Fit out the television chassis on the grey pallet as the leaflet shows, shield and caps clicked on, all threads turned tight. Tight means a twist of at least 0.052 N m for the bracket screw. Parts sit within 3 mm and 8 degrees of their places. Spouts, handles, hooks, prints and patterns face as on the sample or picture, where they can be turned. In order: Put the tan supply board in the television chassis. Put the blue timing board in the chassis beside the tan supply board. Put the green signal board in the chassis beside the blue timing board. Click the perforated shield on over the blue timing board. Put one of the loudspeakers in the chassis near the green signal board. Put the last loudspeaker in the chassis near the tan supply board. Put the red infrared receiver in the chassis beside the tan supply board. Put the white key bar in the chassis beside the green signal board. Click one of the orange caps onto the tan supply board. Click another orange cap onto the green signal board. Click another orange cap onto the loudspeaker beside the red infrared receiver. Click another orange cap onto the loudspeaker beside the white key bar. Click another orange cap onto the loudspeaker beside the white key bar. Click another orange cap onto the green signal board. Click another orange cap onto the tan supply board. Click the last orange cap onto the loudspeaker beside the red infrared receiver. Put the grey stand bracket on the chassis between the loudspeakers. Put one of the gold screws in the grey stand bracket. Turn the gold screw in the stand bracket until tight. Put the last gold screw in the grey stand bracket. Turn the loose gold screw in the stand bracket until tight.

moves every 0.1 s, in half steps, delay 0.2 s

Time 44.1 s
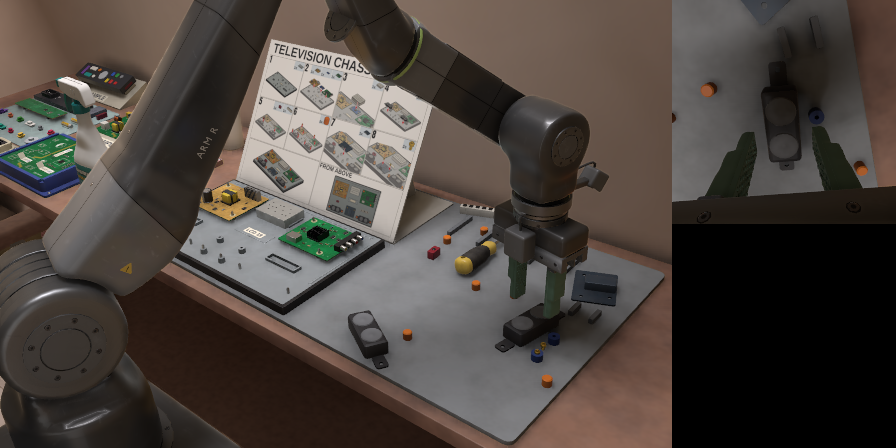C530 R550653446500600500557500418045e486530430

hold
R497516501
R497532501
R497534501
R497524501500500500482
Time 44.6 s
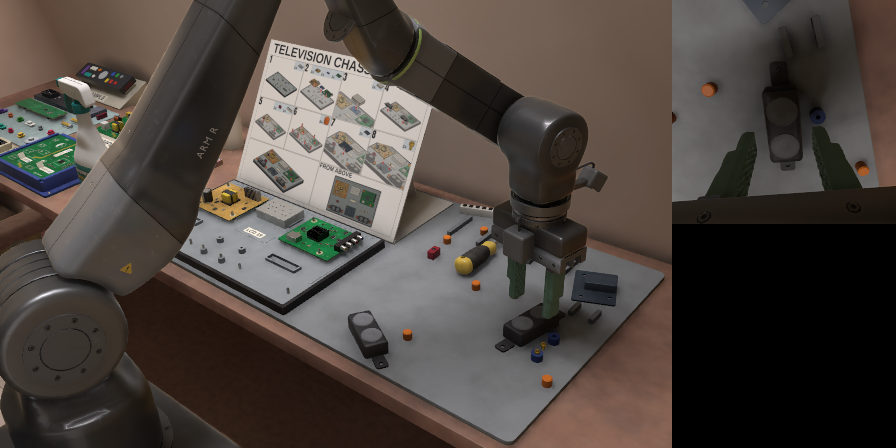C530 R550654446500600500557500418045e486530431

R496512499
hold
hold
hold
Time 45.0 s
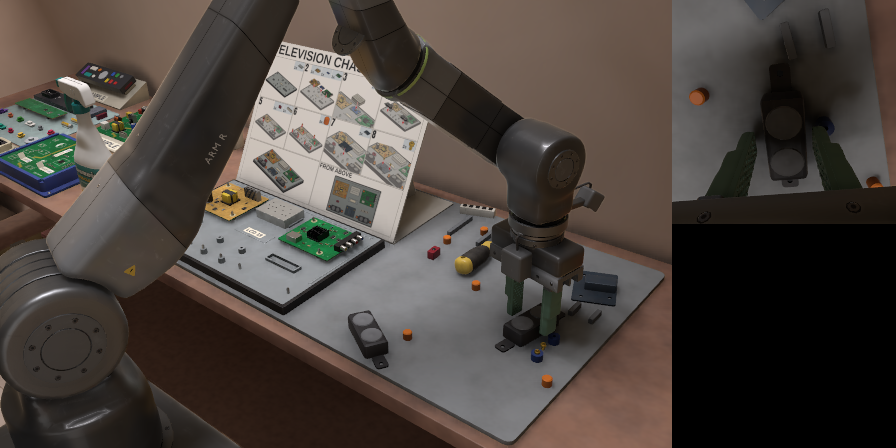C530 R550660447500600500557500418045e489533432

hold
R500494500500500500494
R500478500
R493462502500502500500
R465456512500508500500
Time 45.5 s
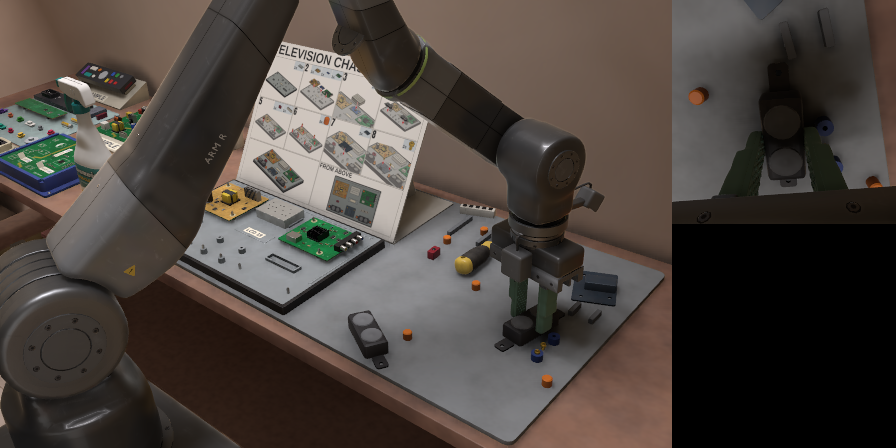C530 R550660446500600500557500418032e489533432

R436458524500516500500
R405468535500532500500
R384484543500548500500
R373492548500556500500
